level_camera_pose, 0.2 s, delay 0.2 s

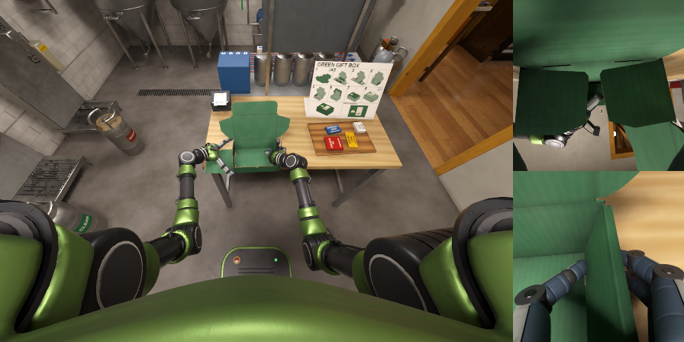R 101 756 562, 2 62 78, 100 -6 2, 22, tips 0 -20 146, 12 20 146, -12 19 145. L -118 740 513, 87 47 12, -5 -16 99, 126, tips 0 103 127, 12 -101 129, -12 -101 130. Base. Camera 782, 0 87 50, 100 0 0
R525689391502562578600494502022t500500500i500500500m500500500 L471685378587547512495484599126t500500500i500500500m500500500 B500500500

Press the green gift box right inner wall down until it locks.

R525689391502562578600494502007t500521492i500478490m500479491 L472685379587547512495485599126i500499499m500499498
